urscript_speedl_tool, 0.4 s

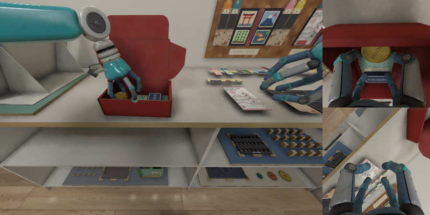R 278 123 239, -24 80 54, -5 -57 82, 38, tips 0 -26 123, 26 0 123, 0 26 123, -26 0 123. L -119 212 349, 27 96 -2, -63 19 75, 65, tips 0 41 123, 42 0 123, 0 -38 123, -37 0 123. Base. Head 0 38. Camera 1057, 0 62 79, 100 0 0

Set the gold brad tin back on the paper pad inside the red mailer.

speedl(in_tool([0.000, 0.000, 0.000, 0.00, 0.00, 0.00]), a=5) # right
rq_move(178) # right
set_thumb([0.000, 0.000, 0.000]) # right
set_index([0.000, 0.000, 0.000]) # right
set_middle([0.000, 0.000, 0.000]) # right
set_ring([0.000, 0.000, 0.000]) # right
speedl(in_tool([-0.022, -0.020, 0.005, 0.00, 0.00, 0.00]), a=5) # left
rq_move(155) # left
set_thumb([0.000, -0.009, -0.001]) # left
set_index([-0.010, 0.000, -0.002]) # left
set_middle([0.000, 0.010, -0.002]) # left
set_ring([0.011, 0.000, -0.002]) # left
set_base([0.000, 0.000, 0.000])
set_head([0.00, 0.00])
